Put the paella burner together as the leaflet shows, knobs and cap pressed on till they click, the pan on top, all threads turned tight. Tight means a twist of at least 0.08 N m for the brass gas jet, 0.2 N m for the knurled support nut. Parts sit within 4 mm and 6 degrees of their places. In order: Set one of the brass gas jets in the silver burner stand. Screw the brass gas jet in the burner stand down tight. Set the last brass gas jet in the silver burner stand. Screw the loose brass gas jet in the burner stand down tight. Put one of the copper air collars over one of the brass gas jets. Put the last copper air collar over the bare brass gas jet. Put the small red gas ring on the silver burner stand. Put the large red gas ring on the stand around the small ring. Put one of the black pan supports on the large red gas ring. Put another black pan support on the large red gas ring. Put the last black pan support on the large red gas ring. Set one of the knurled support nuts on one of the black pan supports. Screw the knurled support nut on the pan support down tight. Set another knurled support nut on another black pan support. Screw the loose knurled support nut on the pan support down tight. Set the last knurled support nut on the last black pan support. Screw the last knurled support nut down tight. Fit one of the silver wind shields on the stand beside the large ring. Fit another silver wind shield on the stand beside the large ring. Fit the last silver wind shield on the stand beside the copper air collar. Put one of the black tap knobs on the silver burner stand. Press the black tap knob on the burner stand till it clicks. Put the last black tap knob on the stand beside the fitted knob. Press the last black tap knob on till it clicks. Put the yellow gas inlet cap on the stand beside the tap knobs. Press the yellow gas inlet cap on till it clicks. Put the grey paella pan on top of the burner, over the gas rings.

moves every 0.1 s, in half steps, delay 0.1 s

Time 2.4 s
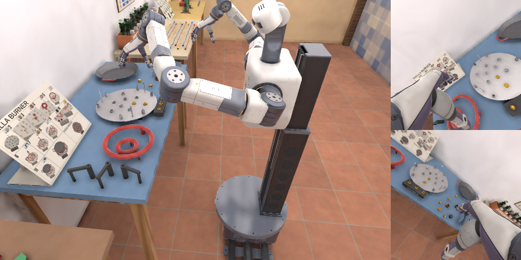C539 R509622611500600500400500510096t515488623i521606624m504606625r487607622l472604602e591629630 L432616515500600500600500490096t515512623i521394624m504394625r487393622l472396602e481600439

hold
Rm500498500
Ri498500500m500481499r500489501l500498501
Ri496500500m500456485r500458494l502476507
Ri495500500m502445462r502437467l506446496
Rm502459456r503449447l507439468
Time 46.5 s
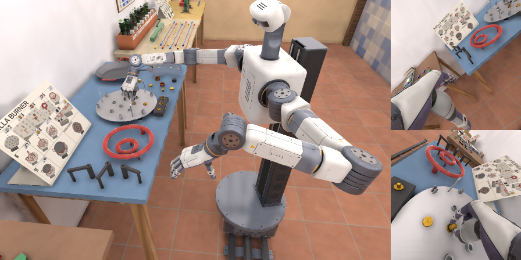C539 R408690559500600500465500406001t509535624i522557625m506545569r490541562l478540556e492641599 L498647383500600500598500481096t515512623i521394624m504394625r487393622l472396602e600617360

Rt509511496i496491496
Rt508512496i497490497
Rt507512496
Rt503500500i499501500
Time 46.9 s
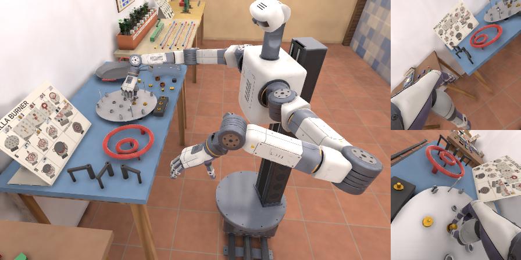C539 R408690559500600500465500406003t515534624i516560626m506545569r490541562l478540556e492641599 L498647383500600500598500481096t515512623i521394624m504394625r487393622l472396602e600617360

Rt502496500i500504500
Rt501496500i500505500
Rt496498500i503503500
Rt491501500i508500500
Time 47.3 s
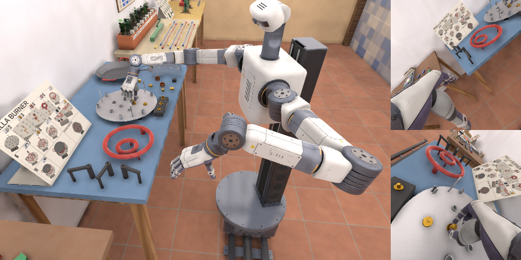C539 R408689559500600500465500406009t516530624i516564626m506545569r490541562l478540556e492640599 L498647383500600500598500481096t515512623i521394624m504394625r487393622l472396602e600617360

Rt487504500i511496500
Rt489506500i509494500
Rt496507499i503493499
Rt505510499i498491498
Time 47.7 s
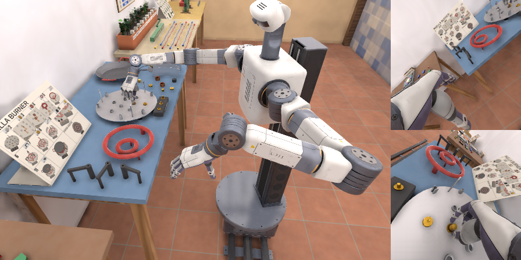C539 R408689559500600500465500406001t502536624i527558625m506545569r490541562l478540556e492640599 L498647383500600500598500481096t515512623i521394624m504394625r487393622l472396602e600617360

Rt509511498i495489497
Rt511508499i496492498
hold
Ri496494497
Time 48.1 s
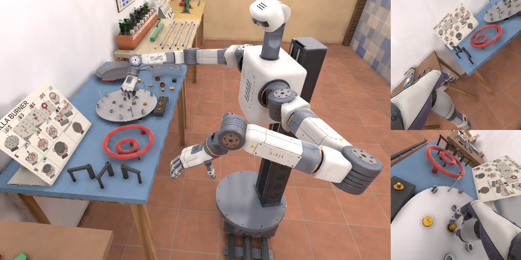C539 R408689559500600500465500406000t506538624i525555625m506545569r490541562l478540556e492640600 L498647383500600500598500481096t515512623i521394624m504394625r487393622l472396602e600617360

Rt510508498
Rt510508497i495493497
Rt511509496
Rt510510496i496491496
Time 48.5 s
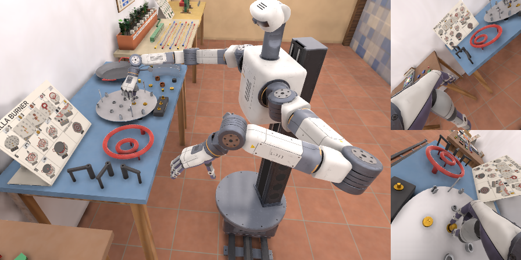C539 R408689559500600500465500406001t509535625i521558626m506545569r490541562l478540556e492640599 L498647383500600500598500481096t515512623i521394624m504394625r487393622l472396602e600617360

Rt509512496
hold
Rt503501499i499501500
Rt502498499i499503500
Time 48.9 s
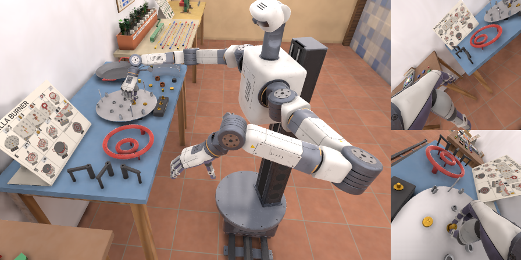C539 R407690559500600500465500406004t515534624i516560625m506545569r490541562l478540556e492641599 L498647383500600500598500481096t515512623i521394624m504394625r487393622l472396602e600617360

Rt502496500i499505500
Rt499497500i501503500
Rt493499500i506501500
Rt488503500i510497500
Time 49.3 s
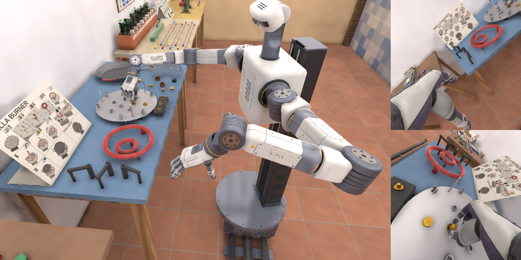C539 R408690559500600500465500406009t514530624i518564625m506545569r490541562l478540556e492640599 L498647383500600500598500481096t515512623i521394624m504394625r487393622l472396602e600617360

Rt488506500i511495500
Rt494507500i506494500
Rt502509499i500492498
Rt507511498i495489497
